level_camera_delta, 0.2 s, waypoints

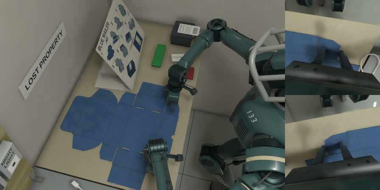R 143 1136 789, -1 100 -7, -20 -7 -98, 45. L 56 1136 478, 3 100 8, -34 8 -94, 44. Base. Camera 1150, 0 80 60, 100 0 0

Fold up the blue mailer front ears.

R512501495499500500499 L514501501501500499499
